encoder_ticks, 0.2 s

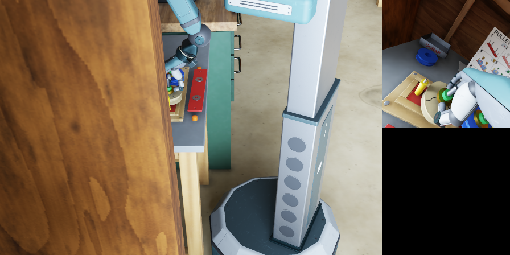R joints -27 83 121 -62 11, 362 176 911, -3 12 -99, 95 30 0, 21, tips 17 21 107, 17 69 108, 6 44 63. Torso joints 966. Base. Camera -408 1299 1847, 40 -66 -63, -87 -48 -6
1743,2991,3429,1343,2178,21,17,21,107,17,69,108,6,44,63,966,0,0,2048

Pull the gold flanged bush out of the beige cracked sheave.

1741,2957,3461,1345,2180,6,18,28,104,19,61,105,6,45,63,966,0,0,2048
